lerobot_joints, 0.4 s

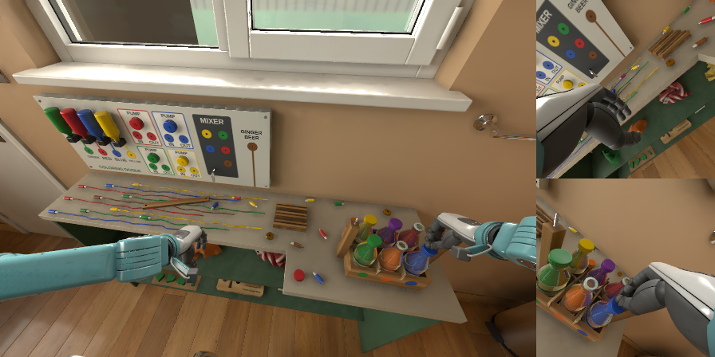R joints 89 81 -108 124 40 -51 66, 430 -356 176, 1 0 -100, 100 -5 1, 0, tips 14 48 122, 22 49 124, 5 48 124. L joints 35 65 -69 134 13 -71 77, 358 243 101, -1 0 -100, -100 0 1, 35, tips 15 -22 124, 21 -72 126, 4 -72 126. Torso joints 380. Base. Camera 124 14 641, 72 10 -69, 14 -99 0
{"right_j1.pos": 88.8, "right_j2.pos": 80.7, "right_j3.pos": -107.6, "right_j4.pos": 123.7, "right_j5.pos": 39.9, "right_j6.pos": -50.6, "right_j7.pos": 66.3, "right_grip.pos": 0, "right_thumb_x.pos": 13.6, "right_thumb_y.pos": 48.0, "right_thumb_z.pos": 122.1, "right_index_x.pos": 21.5, "right_index_y.pos": 49.1, "right_index_z.pos": 123.8, "right_middle_x.pos": 4.7, "right_middle_y.pos": 47.7, "right_middle_z.pos": 123.7, "left_j1.pos": 34.6, "left_j2.pos": 64.7, "left_j3.pos": -69.1, "left_j4.pos": 134.3, "left_j5.pos": 13.4, "left_j6.pos": -70.7, "left_j7.pos": 76.7, "left_grip.pos": 37, "left_thumb_x.pos": 15.0, "left_thumb_y.pos": -22.1, "left_thumb_z.pos": 124.4, "left_index_x.pos": 21.4, "left_index_y.pos": -72.4, "left_index_z.pos": 125.6, "left_middle_x.pos": 4.1, "left_middle_y.pos": -72.3, "left_middle_z.pos": 125.6, "t1.pos": 379.9, "forward.pos": 0.0, "left.pos": 0.0, "turn_left.pos": 0.0}

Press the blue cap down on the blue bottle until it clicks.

{"right_j1.pos": 90.7, "right_j2.pos": 80.2, "right_j3.pos": -110.8, "right_j4.pos": 123.2, "right_j5.pos": 40.4, "right_j6.pos": -50.4, "right_j7.pos": 66.3, "right_grip.pos": 0, "right_thumb_x.pos": 20.7, "right_thumb_y.pos": 80.5, "right_thumb_z.pos": 101.6, "right_index_x.pos": 19.1, "right_index_y.pos": 26.5, "right_index_z.pos": 110.0, "right_middle_x.pos": 5.0, "right_middle_y.pos": 36.9, "right_middle_z.pos": 117.2, "left_j1.pos": 35.0, "left_j2.pos": 64.6, "left_j3.pos": -68.9, "left_j4.pos": 134.5, "left_j5.pos": 13.8, "left_j6.pos": -71.2, "left_j7.pos": 76.5, "left_grip.pos": 37, "left_thumb_x.pos": 15.0, "left_thumb_y.pos": -21.6, "left_thumb_z.pos": 124.4, "left_index_x.pos": 21.3, "left_index_y.pos": -72.3, "left_index_z.pos": 125.6, "left_middle_x.pos": 4.1, "left_middle_y.pos": -72.9, "left_middle_z.pos": 125.6, "t1.pos": 378.2, "forward.pos": 0.1, "left.pos": 0.3, "turn_left.pos": 0.0}
